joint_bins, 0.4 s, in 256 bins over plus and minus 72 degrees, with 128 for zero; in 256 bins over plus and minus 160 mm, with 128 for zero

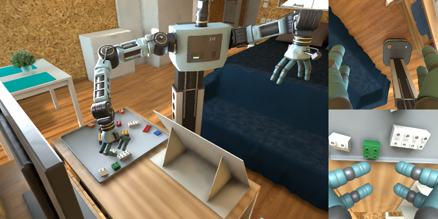R joints 47 84 -74 80 -75 51 42, 432 -521 74, 22 17 -96, -58 82 1, 30, tips 19 -23 109, 19 23 109, -19 23 109, -19 -23 109. L joints 118 42 -103 86 -70 98 -47, 509 214 393, 0 0 -100, 0 -100 0, 112, tips 19 66 131, 19 -66 131, -19 -66 131, -19 66 131. Torso joints 771. Base. Camera 1164 -471 733, -83 19 -52, 23 97 -2

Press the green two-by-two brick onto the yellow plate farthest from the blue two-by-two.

139 121 118 118 127 127 137 67 128 128 128 128 128 128 128 128 128 128 128 128 128 128 128 128 128 128 128 255 128 128 128 128 128 128 128 128 128 128 128 128 128 128 128 128
